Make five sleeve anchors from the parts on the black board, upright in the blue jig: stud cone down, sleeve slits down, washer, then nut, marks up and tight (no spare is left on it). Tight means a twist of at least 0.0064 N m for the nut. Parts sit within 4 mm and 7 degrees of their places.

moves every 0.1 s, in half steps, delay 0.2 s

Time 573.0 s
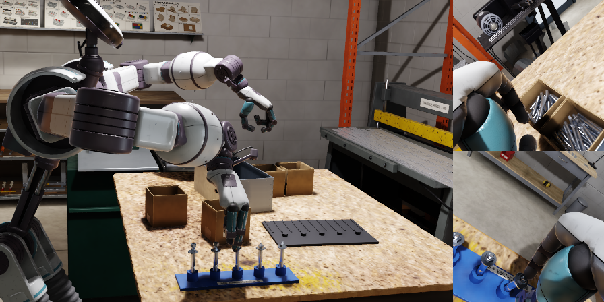C512 R507629592499600500523500403008t521539653i523579655m509554593e445547524 L532598790500600500400500500008t524462633i526421636m509446593e411558854

hold
hold
hold
R503500480
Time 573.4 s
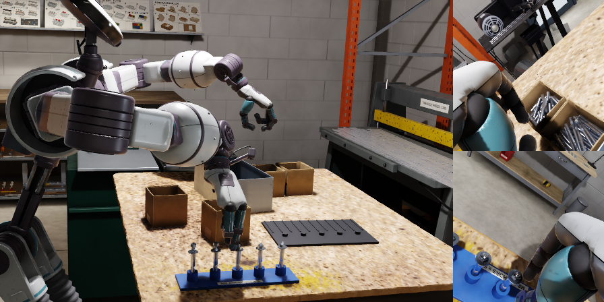C512 R505629591499600500523500403006t521539653i524577655m509554593e443547523 L532597789500600500400500500008t524462633i526421636m509446593e411557854

R508500462
R514500468
R520500486
R524500505
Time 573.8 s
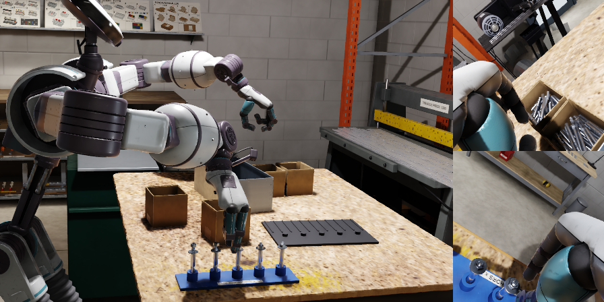C512 R507629586499600500523501403007t521539653i524577655m509554593e439549521 L532597789500600500400500500008t524462633i526421636m509446593e411557854

R522500515
R521500508
R521500499
R518500499
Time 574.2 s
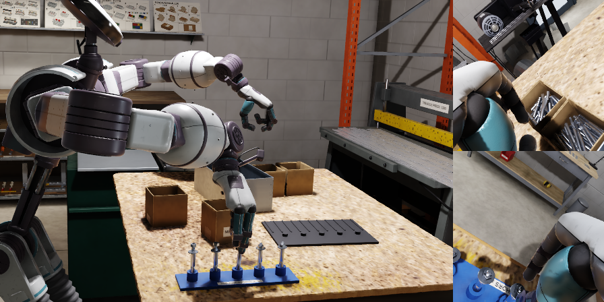C512 R512629587499600500523500403007t521538653i524577655m509554593e442548523 L532598790500600500400500500008t524462633i526421636m509446593e411557854

R517500509e521486513
R505502526
R493500537
R481504529
